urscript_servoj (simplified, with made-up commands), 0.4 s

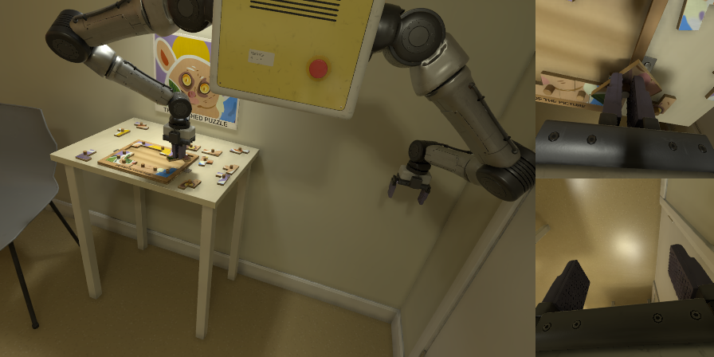R joints -11 54 -15 104 47 -77 21, 325 -442 807, 0 0 -100, 0 -100 0, 94. L joints 9 74 -65 125 39 -61 61, 225 359 825, 0 0 -100, 2 -100 0, 10. Torso joints 447. Base. Camera -719 -86 1340, 87 11 -49, 21 -97 14
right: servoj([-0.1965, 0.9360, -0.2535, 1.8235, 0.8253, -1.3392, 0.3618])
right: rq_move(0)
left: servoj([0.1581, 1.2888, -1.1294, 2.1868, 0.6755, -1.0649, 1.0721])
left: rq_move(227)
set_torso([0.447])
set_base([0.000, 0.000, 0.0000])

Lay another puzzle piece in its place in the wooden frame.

right: servoj([-0.1957, 0.9359, -0.2539, 1.8235, 0.8244, -1.3400, 0.3623])
left: servoj([0.1710, 1.4623, -1.1970, 2.0782, 0.7985, -0.8108, 0.3636])
left: rq_move(255)
set_base([0.000, 0.000, -0.0002])
